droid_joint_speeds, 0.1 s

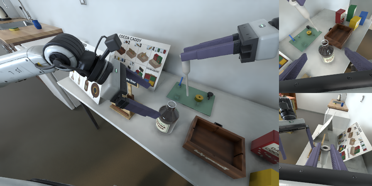R joints 93 61 -70 110 -58 49 -25, 487 -78 352, 31 85 -43, 94 -33 2, 32. L joints 84 54 -71 130 -87 54 4, 396 18 228, 23 -72 -66, -95 -30 0, 128. Torso joints 318. Camera 150 14 490, 70 12 -70, 17 -99 0

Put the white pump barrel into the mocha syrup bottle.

[-0.45, 0.40, 0.35, 0.49, 0.55, -0.56, -0.44, 1.00, 0.00, 0.00, 0.00, 0.00, 0.00, 0.00, 0.00, 0.00, 0.000]
